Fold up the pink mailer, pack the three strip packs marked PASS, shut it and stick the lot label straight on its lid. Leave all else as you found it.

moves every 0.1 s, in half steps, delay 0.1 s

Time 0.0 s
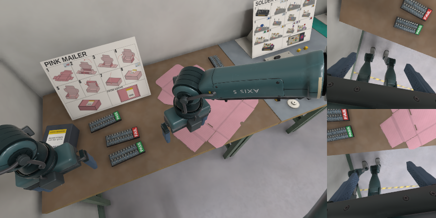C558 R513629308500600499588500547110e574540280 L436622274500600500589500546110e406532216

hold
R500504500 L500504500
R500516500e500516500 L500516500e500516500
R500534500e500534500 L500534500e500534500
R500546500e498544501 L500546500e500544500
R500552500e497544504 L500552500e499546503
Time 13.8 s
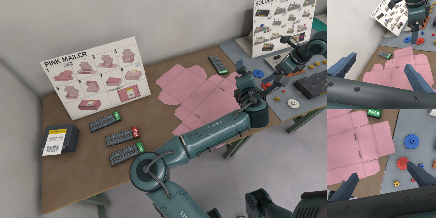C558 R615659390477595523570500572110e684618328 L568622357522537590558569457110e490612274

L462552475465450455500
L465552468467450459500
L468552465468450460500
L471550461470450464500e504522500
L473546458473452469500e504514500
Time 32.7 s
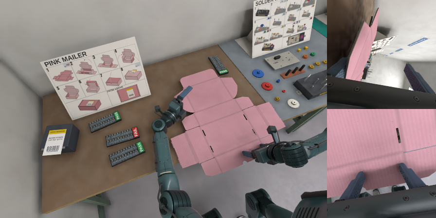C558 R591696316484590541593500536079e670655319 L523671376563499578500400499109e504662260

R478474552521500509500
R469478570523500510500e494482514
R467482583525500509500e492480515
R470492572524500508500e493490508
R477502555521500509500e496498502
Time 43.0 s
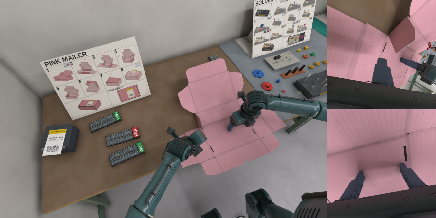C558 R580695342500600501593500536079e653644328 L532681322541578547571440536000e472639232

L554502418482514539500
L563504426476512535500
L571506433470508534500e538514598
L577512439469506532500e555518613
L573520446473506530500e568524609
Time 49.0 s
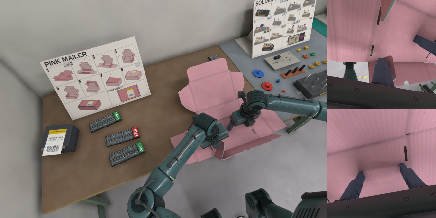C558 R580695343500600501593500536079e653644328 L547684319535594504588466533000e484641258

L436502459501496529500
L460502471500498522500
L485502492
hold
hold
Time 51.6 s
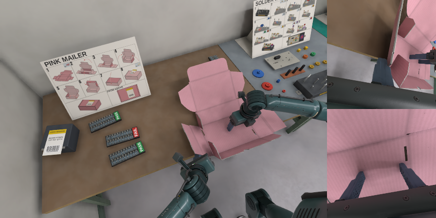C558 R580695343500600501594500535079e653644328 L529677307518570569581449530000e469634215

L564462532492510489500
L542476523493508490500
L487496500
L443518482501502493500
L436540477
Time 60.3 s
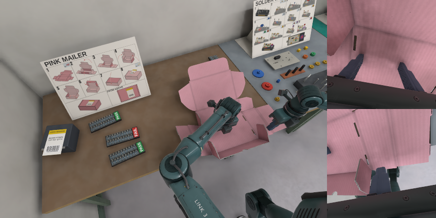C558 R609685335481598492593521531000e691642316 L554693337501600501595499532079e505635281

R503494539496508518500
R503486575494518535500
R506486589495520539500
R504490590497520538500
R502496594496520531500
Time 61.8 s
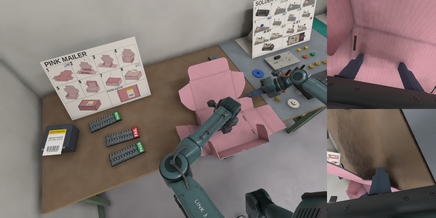C558 R598690381426567504567575500000e679651317 L554693337501600501595499532079e505635281

R501480434499500503500
R496486423
R486490426
R471490445e519494490
R459492461e499498503
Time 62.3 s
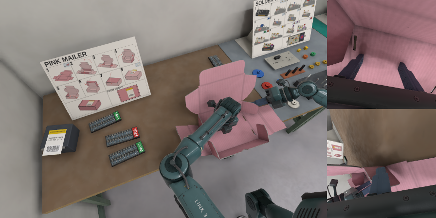C558 R596685364424564505564577500000e691652309 L554693337501600501595499532079e505635281

R449498477e481508510
R444504489
R447510498
R455516505
R466520513
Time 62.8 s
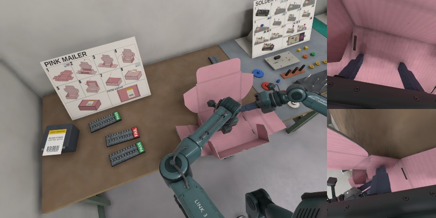C558 R582685359424564505564576500000e685654312 L554693337501600501595499532079e505636281

R475520513
R483516511
R490512507
R495508507
R500504504
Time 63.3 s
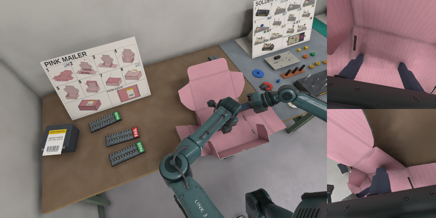C558 R577688361424564505565576500000e679656314 L554693337501600501595499532079e505636281

R513490495
R531478490
R554476496
R567482508
R572494525
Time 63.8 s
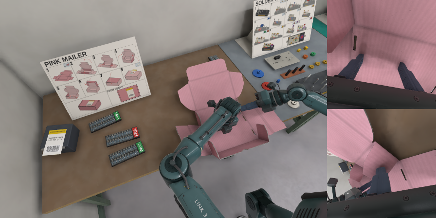C558 R586684360424564505565576500000e685654312 L554693337501600501595499532079e505636281

R567504537
R541508526
R513504511
hold
hold
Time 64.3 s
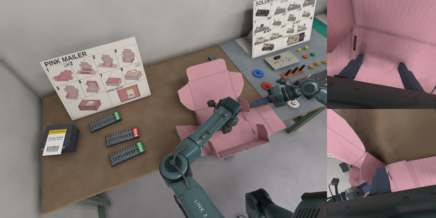C558 R598684366424564505564577500000e692651310 L554693337501600501595499532079e505636281

hold
R499496498476508506519
R500488496451516510538
R502482495442518510500
R501482493442520510540
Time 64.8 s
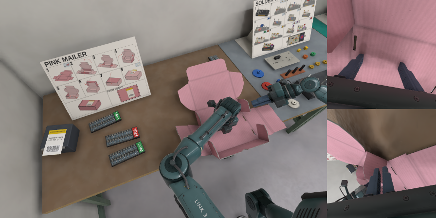C558 R598681365421561496560577476011e691651310 L554693337501600501595499532079e505636281

R501484493443520512540
R502484495443518512540e497498504
R502484495442518510540
R502482495444520509540
R501484493445520511540
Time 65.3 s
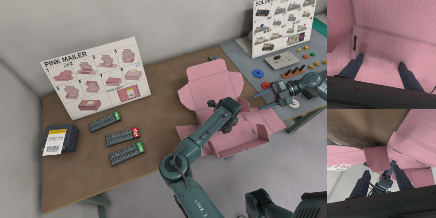C558 R598676362413546482544555429056e690651311 L554693337501600501595499532079e505636281

R500484496445518511540
R493488495444514509537
R483492493446512508531
R469498493448508505500
R461504494451502501500
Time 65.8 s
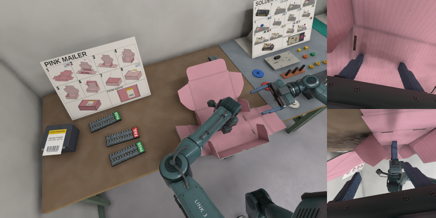C558 R596672360407527476528512405101e689653310 L554693337501600501595499532079e505636281

R457508495454500499500
R459512499453502497500
R467518502455504492500
R476520501460506489500
R491510491
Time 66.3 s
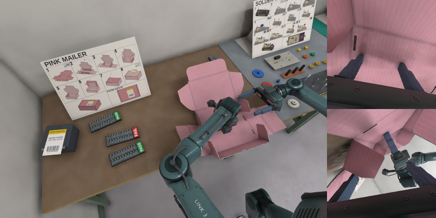C558 R586674359407518469525469408110e679656314 L554693337501600501595499532079e505636281

R506512472499498498500
R513514464504496500500
R514516461504496498500e534500480
R514520461500498496500e535496481
R514522463497498495500
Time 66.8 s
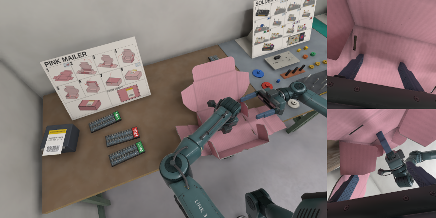C558 R587672352406516469525472408109e683657311 L554693337501600501595499532079e505636281

R514524466495498494500
R513526468491500491500
R514526470486500491500
R513528473486500491500
R508526485
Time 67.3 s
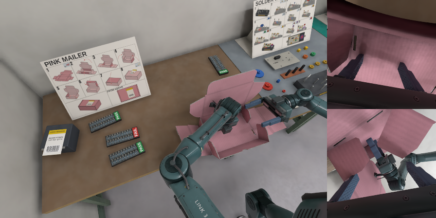C558 R590672343406515469525470408108e691656306 L554693337501600501595499532079e505636281

L499526498
hold
hold
R503528496508496498500
R503534494522494502494
R501534497524494503500
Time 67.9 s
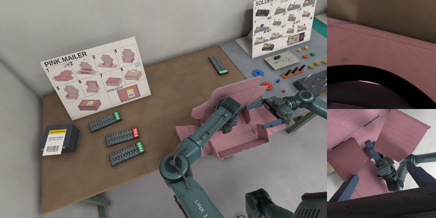C558 R590673342406516469526474407109e692657304 L554693337501600501595499532079e505636281

R499530498519494501482
R497526504511496499500
R497526511508496498479
R497526511511496499500
R497524511513496500480
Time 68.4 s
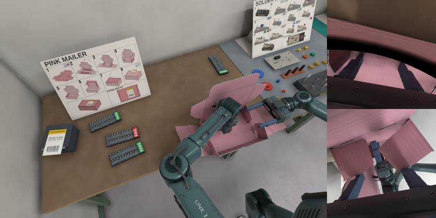C558 R590676343406516469530491405076e690659304 L554693337501600501595499532079e505636281

R497524511516496501500
R497522511518496504477
R497520506518498504500
R499520503517498502500
R502518499511496499500
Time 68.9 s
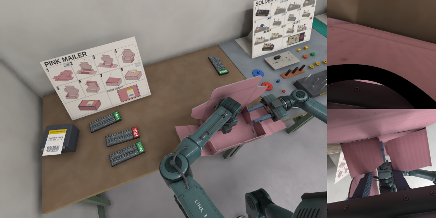C558 R589677346406516469532507406040e686661305 L554693337501600501595499532079e505636281

R502516499503498496506
R501514497
R501512497501500497510
R501512497
hold
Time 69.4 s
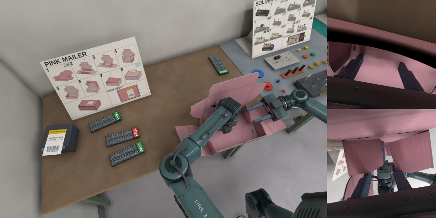C558 R589677346406516469533512406048e686661305 L554693337501600501595499532079e505636281

hold
R500516500506498499496
R501516502512496501492
R499516503512496501500
R498512505510498502500
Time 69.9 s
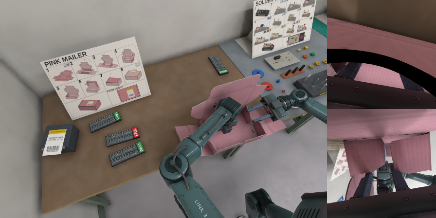C558 R589678346407517469534515407039e686661305 L554693337501600501595499532079e505636281

R500512504507500501500
hold
hold
L497480499497500499494
L495436498499500498484
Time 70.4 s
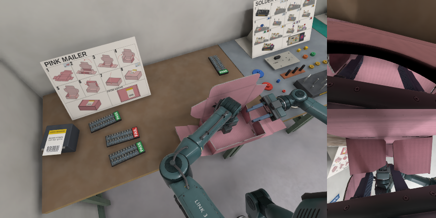C558 R588678347407516468535520408039e685662305 L554693337501600501595499532079e505636281

R502512504 L485406497503500494500
L469412489508498489483e449462477
L450426486513498482500
L433440481517498477481
L422454476520498474500
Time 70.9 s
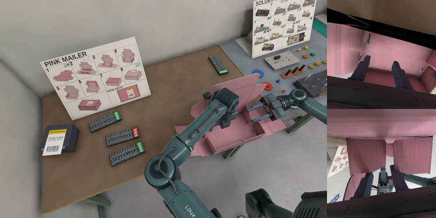C558 R588678347407516468535520408039e685662305 L548672334509599507594489532049e494628275

L416464474521498471487
L412476474518498470500
L408486476516496471492
L406494475516496471500
L407500474516496471494e466498396
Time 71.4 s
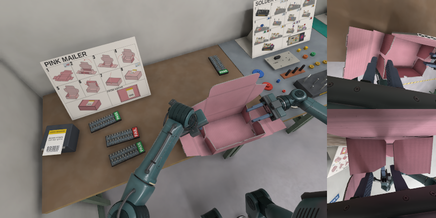C558 R588678347407516468535520408039e685662305 L524662327534590526586459530019e474629247

L416512478517494473500
L428528484517494473500
L449552488517494473500
L470570495516494474500
L500578504514494479500
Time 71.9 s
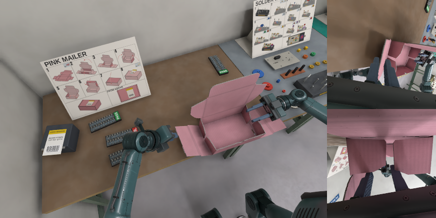C558 R588678347407516468535520408039e685662305 L502668321554573542571434524013e468631224

L525574514512492485503
L551552523507494492500
L567524528504496500511
L569488525502496504500
L561456522499498507514e496482527
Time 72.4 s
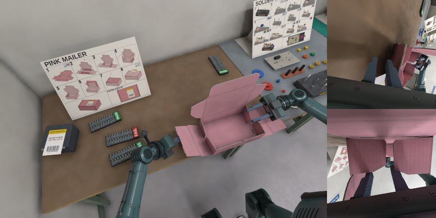C558 R588678347407516468535520408039e685662305 L511683325560561552561424520025e471641223

L556454520498498510500
L553464520498496510514
L553478520499498507500
L551486520500498504510
L548496518
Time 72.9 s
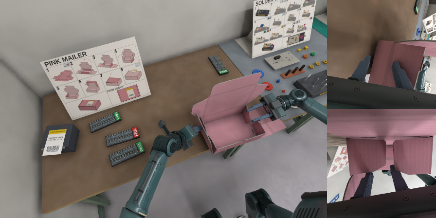C558 R588678347407516468535520408039e685661305 L527673331554566553566428522050e472638232

L544502515501500502503
L540510515501498506500
L540516515502496512500
L537518514501494524500
L528520515500492534500
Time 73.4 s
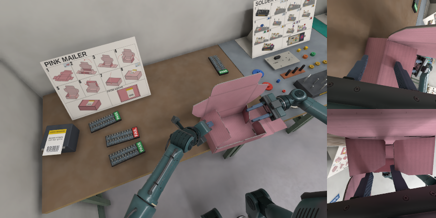C558 R588678347407516469534520408039e685661305 L538674335548568555569432523060e475641240

L516520514499492541500
L507520514498492548494
L500518513498494548500
L495520512496494545492
L493522508493496538500
